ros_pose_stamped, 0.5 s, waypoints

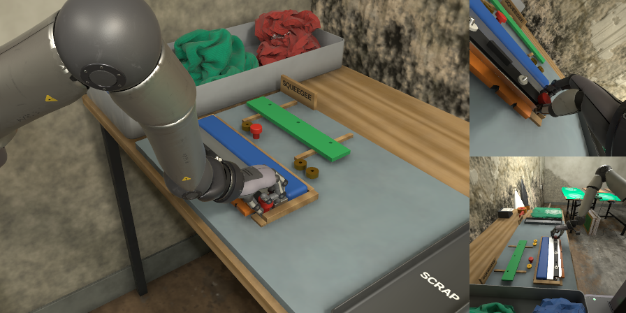R 471 -247 44, 32 0 -95, 95 -1 32, 22, tips 13 25 107, 21 59 108, 6 60 105, -8 34 56. Base. Camera 86 -756 582, 44 69 -57, 83 -55 -3
pose: {position: {x: 0.4709, y: -0.2474, z: 0.0438}, orientation: {x: 0.700, y: 0.695, z: 0.118, w: 0.115}}
gripper: {position: 0.0221}
thumb: {thumb_x: 0.0129, thumb_y: 0.0247, thumb_z: 0.1066}
index: {index_x: 0.0209, index_y: 0.0588, index_z: 0.1075}
middle: {middle_x: 0.0057, middle_y: 0.0600, middle_z: 0.1054}
ring: {ring_x: -0.0083, ring_y: 0.0338, ring_z: 0.0555}
base: {forward: 0.0000, left: 0.0000, turn_left: 0.000}

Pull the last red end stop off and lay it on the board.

pose: {position: {x: 0.4709, y: -0.2474, z: 0.0332}, orientation: {x: 0.702, y: 0.705, z: 0.068, w: 0.071}}
gripper: {position: 0.0029}
thumb: {thumb_x: 0.0156, thumb_y: 0.0549, thumb_z: 0.0940}
index: {index_x: 0.0170, index_y: 0.0349, index_z: 0.1003}
middle: {middle_x: 0.0047, middle_y: 0.0489, middle_z: 0.1014}
ring: {ring_x: -0.0083, ring_y: 0.0338, ring_z: 0.0535}
base: {forward: -0.0001, left: 0.0002, turn_left: 0.000}
